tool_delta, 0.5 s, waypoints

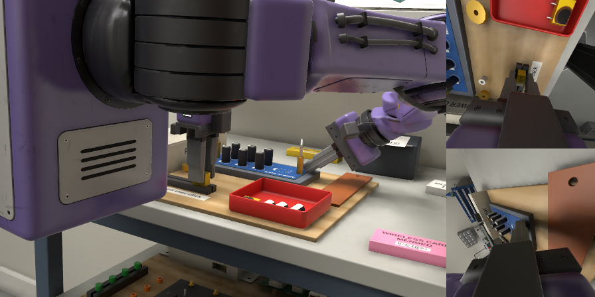R 183 251 957, -67 63 41, 54 78 -32, 0. L -26 247 859, 0 100 1, -52 1 -86, 24. Base. Camera 288, 1 23 97, 100 -5 0

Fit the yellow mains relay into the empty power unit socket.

R499510508497499500500 L500498498499500500476 B501500500
